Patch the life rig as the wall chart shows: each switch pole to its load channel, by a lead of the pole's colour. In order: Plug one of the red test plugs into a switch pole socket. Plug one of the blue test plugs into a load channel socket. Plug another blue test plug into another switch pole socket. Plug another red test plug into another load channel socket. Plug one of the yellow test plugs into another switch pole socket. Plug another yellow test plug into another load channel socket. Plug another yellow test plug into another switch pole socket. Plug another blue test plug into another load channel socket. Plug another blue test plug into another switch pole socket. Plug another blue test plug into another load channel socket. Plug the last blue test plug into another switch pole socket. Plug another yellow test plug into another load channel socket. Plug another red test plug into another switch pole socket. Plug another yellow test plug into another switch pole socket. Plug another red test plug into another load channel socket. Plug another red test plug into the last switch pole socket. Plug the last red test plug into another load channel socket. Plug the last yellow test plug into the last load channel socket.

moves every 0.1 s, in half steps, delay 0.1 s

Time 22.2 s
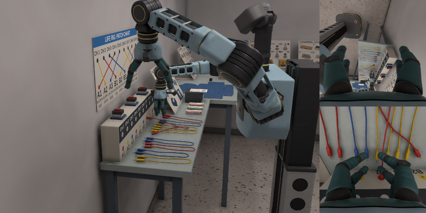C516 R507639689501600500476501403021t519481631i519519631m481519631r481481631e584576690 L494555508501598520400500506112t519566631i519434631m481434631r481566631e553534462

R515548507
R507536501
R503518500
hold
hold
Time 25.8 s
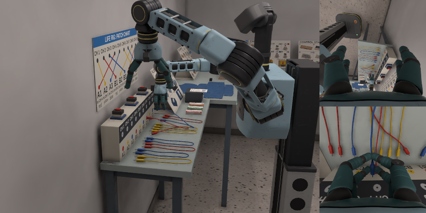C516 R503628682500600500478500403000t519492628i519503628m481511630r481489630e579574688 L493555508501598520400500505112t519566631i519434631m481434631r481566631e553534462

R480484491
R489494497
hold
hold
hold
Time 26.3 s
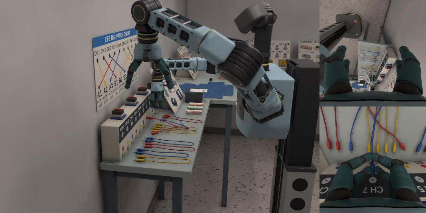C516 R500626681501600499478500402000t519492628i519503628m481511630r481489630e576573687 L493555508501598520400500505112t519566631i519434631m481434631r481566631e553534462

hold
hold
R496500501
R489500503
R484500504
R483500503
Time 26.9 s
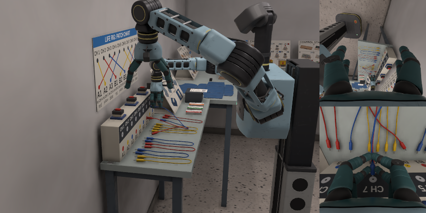C516 R498626681501600499478500402000t519492628i519503628m481511630r481489630e574573687 L493555508501598520400500505112t519566631i519434631m481434631r481566631e553534462

R483498503501500501500
R483498503
R484498504
R484500504
R482502504
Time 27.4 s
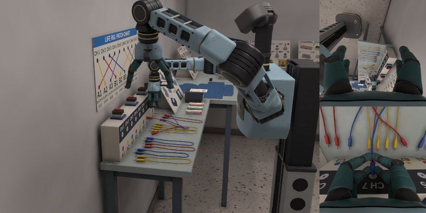C516 R495626682500600500478500402000t519492628i519503628m481511630r481489630e571573685 L494555508501598520400500505112t519566631i519434631m481434631r481566631e553534462

R482502504
R483500503
R484500504
hold
hold
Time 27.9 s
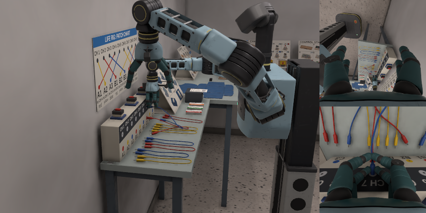C516 R493626682501600500478500402000t519492628i519503628m481511630r481489630e569573684 L494555507501598520400500505112t519566631i519434631m481434631r481566631e553534462

hold
hold
R499500501t500514493i500479487m500473484r500527485
R503500500t500507497i500489494m500482491r500518491
Rt500496501i500506501m500498499r500502499
Rt500490502i500515503m500507501r500493501
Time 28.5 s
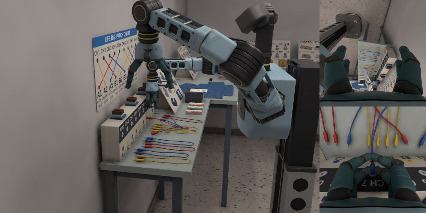C516 R493626682500600500478500402000t519492629i519503628m481511630r481489630e570573685 L493555508501598520400500505112t519566631i519434631m481434631r481566631e553534462

Rt500489502i500516503m500508501r500492501
Rt500493502m500508501r500493501
Ri500505501m500504501r500497501
R507494499m500501500
R511482500m500499500
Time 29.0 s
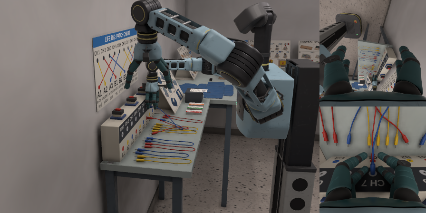C516 R493627682500600500478500402022t519481631i519519631m481519631r481481631e570573685 L493555508501598520400500505112t519566631i519434631m481434631r481566631e553534462

R520470506500502500500r500501500
R537468523500506500500
R558472544499512499500
R576484566499518499500
R584500580500524497500
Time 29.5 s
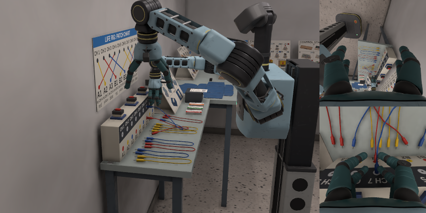C516 R500622687500600500474500403022t519481631i519519631m481519631r481481631e578573688 L493555508501598520400500505112t519566631i519434631m481434631r481566631e553534462

R574536573500528497500
R557572556500530497500
R534596531500528497500
R517602511500524500500e507512504
R507592501500518500500
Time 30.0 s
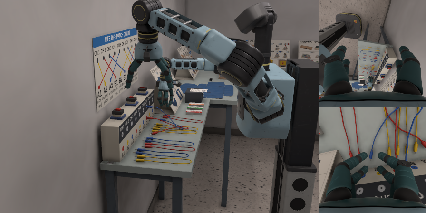C516 R512633699502600499456500410022t519481631i519519631m481519631r481481631e587576691 L493555508501598520400500505112t519566631i519434631m481434631r481566631e553534462

R503576497501514501500
R503554497501510501500
R501536496501508501500
R503520497
R501508499
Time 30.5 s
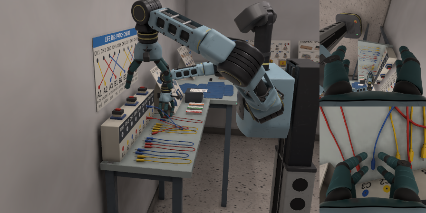C516 R512646699501600499449500414022t519481631i519519631m481519631r481481631e586577690 L493555508501598520400500505112t519566631i519434631m481434631r481566631e553534461

hold
hold
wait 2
R501508496500504500500
R500518494499506499500
R500528494499506499500
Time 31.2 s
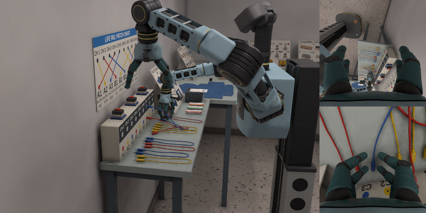C516 R512647699501600499447500415022t519481631i519519631m481519631r481481631e586577690 L493555508501598520400500505112t519566631i519434631m481434631r481566631e553534461

R500530497
R501522499
hold
hold
hold
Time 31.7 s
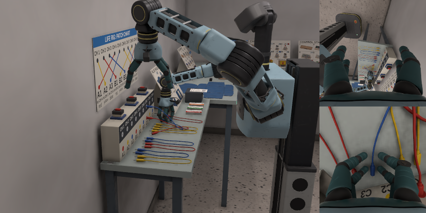C516 R511652698501600499445500416022t519481631i519519631m481518631r481482631e585578690 L493555508501598520400500505112t519566631i519434631m481434631r481566631e553533461

Rt500506500i500495500m500495500r500505500
hold
Rt500506500i500495500m500495500r500505500
Rt500502499i500498499m500498499r500502499
Rt500507498i500491497m500490497r500510497
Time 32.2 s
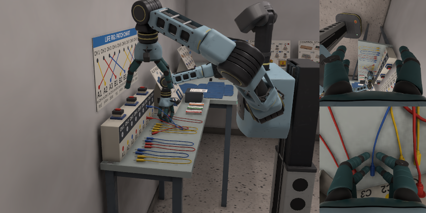C516 R512652698501600499445500416010t519488631i519514631m481514631r481485631e585578690 L493555508501598520400500505112t519566631i519434631m481434631r481566631e553534461

Rt500511495i500483493m500482493r500518493
Rt500515493i500477489m500476489r500524489
Rt500510495i500484492m500479490r500521490
R503500500t500498501i500501501m500497499r500503499
R503492500t500506498i500490496m500486494r500514494
